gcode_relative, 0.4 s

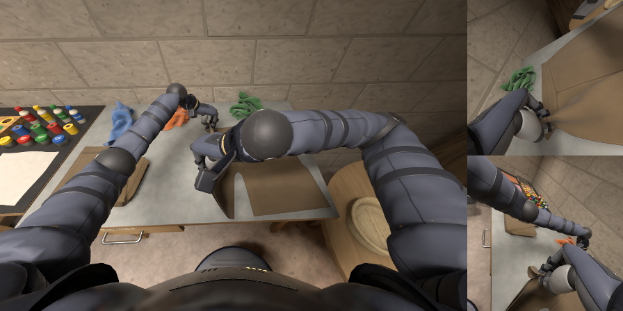R 337 71 1021, -1 14 -99, 64 76 10, 0, tips 13 37 125, 21 51 126, 3 52 126, -13 47 121, -28 49 109. L 678 105 857, 0 0 -100, -47 88 0, 1, tips 15 -34 125, 21 -49 125, 6 -51 125, -13 -47 122, -28 -88 110. Base. Head 0 53. Camera 125 0 1363, 61 0 -80, 0 -100 0

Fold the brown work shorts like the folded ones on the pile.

T1 G91 G1 X-1.2 Y-4.9 Z5.3
T2 G91 G1 X8.6 Y-20.7 Z24.5 A0.2 B0.0 C-2.2 S0.0
